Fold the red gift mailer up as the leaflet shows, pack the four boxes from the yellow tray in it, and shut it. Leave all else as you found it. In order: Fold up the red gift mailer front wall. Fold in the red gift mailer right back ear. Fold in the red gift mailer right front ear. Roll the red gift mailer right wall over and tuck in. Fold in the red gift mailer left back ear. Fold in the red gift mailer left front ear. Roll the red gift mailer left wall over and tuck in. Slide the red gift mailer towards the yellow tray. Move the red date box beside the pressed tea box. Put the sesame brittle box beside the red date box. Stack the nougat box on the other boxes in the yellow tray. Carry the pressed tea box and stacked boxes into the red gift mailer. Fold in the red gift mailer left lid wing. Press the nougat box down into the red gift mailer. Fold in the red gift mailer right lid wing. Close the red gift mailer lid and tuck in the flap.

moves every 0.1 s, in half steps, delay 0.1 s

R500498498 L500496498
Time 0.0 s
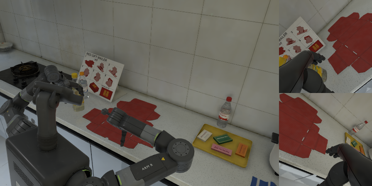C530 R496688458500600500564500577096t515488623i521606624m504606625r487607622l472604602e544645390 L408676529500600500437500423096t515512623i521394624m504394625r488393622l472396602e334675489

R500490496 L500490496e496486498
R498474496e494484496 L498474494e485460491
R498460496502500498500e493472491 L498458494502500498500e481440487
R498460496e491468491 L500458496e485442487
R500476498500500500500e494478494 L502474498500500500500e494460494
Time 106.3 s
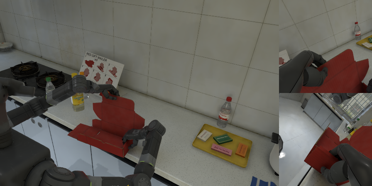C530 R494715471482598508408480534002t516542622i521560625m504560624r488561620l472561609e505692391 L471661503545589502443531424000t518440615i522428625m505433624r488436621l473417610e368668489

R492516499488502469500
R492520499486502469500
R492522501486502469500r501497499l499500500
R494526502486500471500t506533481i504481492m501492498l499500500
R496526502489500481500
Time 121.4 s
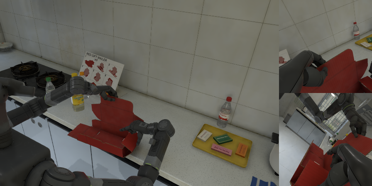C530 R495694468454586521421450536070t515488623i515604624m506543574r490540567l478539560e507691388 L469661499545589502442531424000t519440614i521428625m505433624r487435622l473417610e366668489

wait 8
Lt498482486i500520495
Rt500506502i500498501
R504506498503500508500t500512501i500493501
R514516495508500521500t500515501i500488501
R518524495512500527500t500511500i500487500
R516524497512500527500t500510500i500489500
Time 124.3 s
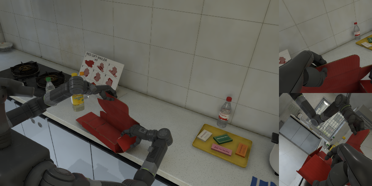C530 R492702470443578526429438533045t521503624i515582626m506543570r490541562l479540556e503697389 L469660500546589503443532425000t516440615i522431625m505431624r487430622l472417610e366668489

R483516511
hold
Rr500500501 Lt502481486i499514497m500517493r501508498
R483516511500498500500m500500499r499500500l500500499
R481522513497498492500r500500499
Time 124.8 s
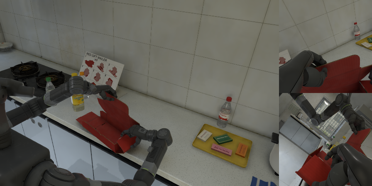C530 R491702470445579525428439534046t522501624i515582626m506543570r490541562l479540556e503697389 L469660500546589503443532425000t516440615i521431625m504431624r487430622l472417610e366668489

R481522513495498488500r500500499 Lt503481485i499515496r501509498l499500500
R483522511497498490500
R485516509497498490500t492514501
R485514509495498488500t492516501i500499500m500500499r500500499l500501499
R487510509495498484500t492517501i500497500m500501498
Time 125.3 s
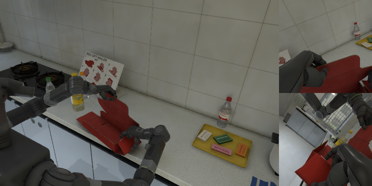C530 R491706471457588519420453537048t523499624i515582626m506543569r490541561l478540555e504695389 L468660500546589503443532425000t516440614i521431625m504431624r487430622l471417610e366668489

R489510507495498482500t492518501i500496500r500501498l500501498
R491508507495500484500t492519500i500496500m500501498
R494506506495500484500t493519500i501495500m500500498r500501498
R496506506495498486500t493519500i501495500m500500498r499501498l501501499
R496504504495498486500t493518500i501493500m500500498l500501498e508488505
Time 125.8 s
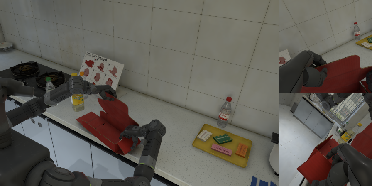C530 R491708471472595512414470540042t523505624i515580626m506544565r490542558l478541553e505693390 L468660500546589503443532425000t516440614i521431625m504431624r487430622l471417610e366668489

R498502504495498488500t493517499m500500498r500501498
R498502502497500488500 Lt504480485m501518492l500501500
R498500502497498486500
R500500502495498486500t494522498i501486498m500501499
R500500502493498483500t495522498 Lm501517493l501501500
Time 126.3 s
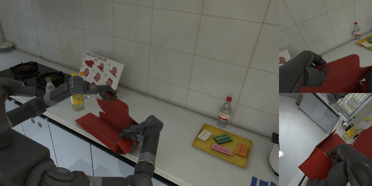C530 R492708471484599507411483541038t521508625i516578626m506545563r490543556l478542551e507689391 L468660500546589503443532424000t517440614i521431625m504432624r487432622l472418610e366668489

R500500500495500484500
R500498500497500488500t497523497i501489498
Rt496522497i501490498
hold
hold
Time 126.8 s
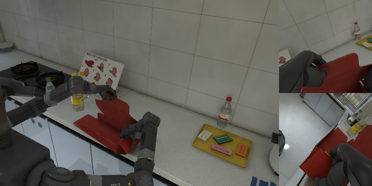C530 R493708470492600503410492542031t520512625i516571624m506545563r490543556l478542551e508688391 L468661500546589503443532424000t517440614i521430625m505432624r487433622l472418610e366668489

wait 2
R496492502t498511499i500496500 L504516500
R496484502500498500500t501500500i500500501 L502516504
R494480504t501497500i500503500 L501516508498504504500
R496478502t501494500i500504500 L501514510
R496474500502502502500t500496500i500504500 L501510510496504502500t503480484i500517495r500504499
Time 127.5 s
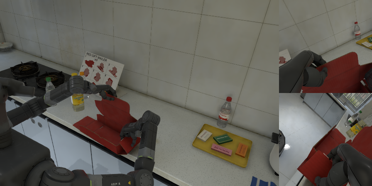C530 R492705471493600503409492541031t520512625i516571625m506545563r490543556l478542551e508686393 L468661502545589502442531425000t518440615i521430625m505432624r488434622l472419610e365669489

R498468500504506506500t500496500i500505500m500500501r500499501l500500501 L501510512498504502500
R500464502507512513500t498493500i500513501m500499505r500498504l501498503 L501510514498504504500i499517495r500502500
R500464502510516521500t496490500i499517501m500498507r500499504l500499503 L501510514498504504500
R502472498514516525500t496493500m500498508r500499503l501498505 L501510516r500501500
R504478496516516525500t497498500m500500506r500498504 L501510518498504502500i499518495r500499500
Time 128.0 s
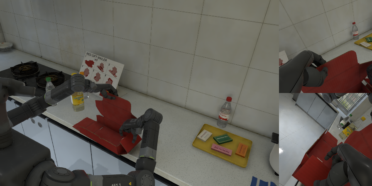C530 R492697471484598509414482547045t518504625i516585626m506544567r490541560l478540554e508687391 L469661504545589500439531427000t519440614i521429625m505432624r487434622l472419610e365668489

R506484494516514525500i500502500m500500504r500498504l501499504 L501512518498504502500
R507488492516510525500l500500502 L501512516498504502500t502481486m500515494r500501499
R509494491518508527500r500500502l500500502 L501512516500504504500r500503499
R511496491518508525500 L501514516500504504500i499518495r500504498
R506498494511506515500r500501501 L499514512t502481485m500516493r500502499
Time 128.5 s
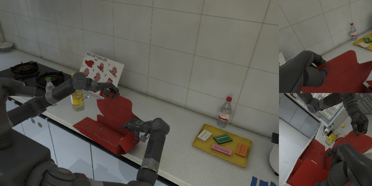C530 R494693470461588528429452551050t515502625i515591626m506543574r490540565l478539559e507695382 L471661508545589498436531430000t519439614i521429625m505432624r487435622l472419610e366668489

L495512508498500502500
Rr500500501
R496498502500500500500
R492498497498502500500
R460500477494508494500 L494514502
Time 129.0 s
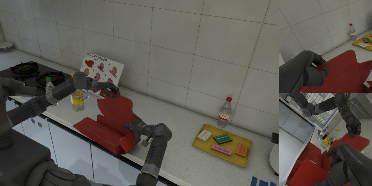C530 R494693470458585532432447551050t515502625i515591626m506543574r490540566l479539560e507696381 L471661508546589497435531431000t519439614i521429625m505432624r487435621l472419610e366668489

R425504458489516485500 L492514497
R409508453485520481500 L490512495
R413512459481524481500 L490512495
R424514468481526483500 L492512497498500504500
R436518477481524485500 L494512498
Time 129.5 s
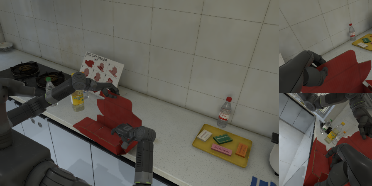C530 R476696460476593526436464568050t515502625i515591626m506543574r490540566l479539560e508699367 L470661506546589497435531431000t519439614i521429625m505432624r487435621l472419610e365668490

R447528484483522487500
R457538489485518489500
R474544494490512493500 Lt501481485i499519495r500502500
R492540499
R502530506
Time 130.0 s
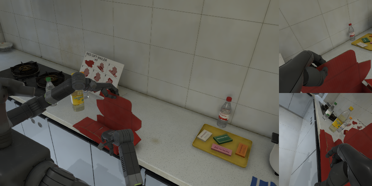C530 R466705457488598517445479581050t515502625i515591626m506543574r490540566l479539560e506701366 L470661506545589497435531431000t519439614i521429625m505432624r487435621l472419610e365668490

R505520510 Lr500499501
R507508513
R507502515
R507498513 Lt500482486m500515494r500500499
R505498510
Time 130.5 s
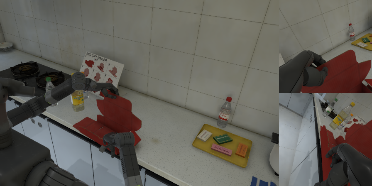C530 R468709460488598517445479581050t515502625i515591626m506543574r490540566l479539560e506702367 L470661506545589497435531431000t519439614i521429625m505432624r487434623l472419610e365668490

R505496510 Lr500501499
R505496510i499501499 Lr501505498
hold
Lt501481485i500519495m500516493r500503500
hold
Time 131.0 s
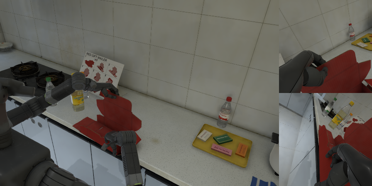C530 R470709462488598517445479581050t515502625i515591625m506543574r490540566l479539560e506702368 L470661506545589497435531431000t519439614i521429625m505432624r488435621l472419610e365668490

hold
R496498498i499502500 Lr500498500
R494500494
R493500491
R493500491i501500500 Lt500482486m500515494r501506498
R492500493i501499500
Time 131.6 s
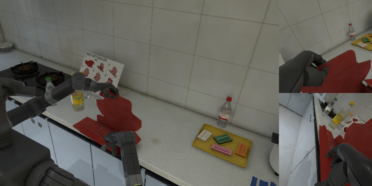C530 R469709461488598517445479581051t515502625i514593625m506543574r490540566l479539560e506702367 L470661506545589497435531431000t519439614i522428625m505432624r487433622l472419610e365668490

R492500493 Lt501481485m500516493r500503500
R490500493
R493500491 Lr500500501
Lr500498500
R496498498 Lr500497500
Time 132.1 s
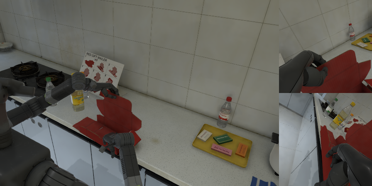C530 R468710458488598517445479581051t515502625i515592625m506543574r490540566l479539560e506702365 L470661506545589497435531431000t519439614i522428625m505432624r487435622l472419610e365668490

hold
Lt500482486m500515494r501506498
R498496498502498502500
R503488482511494509500
R511480465521490516500 Lt500481485m500516493r500501500
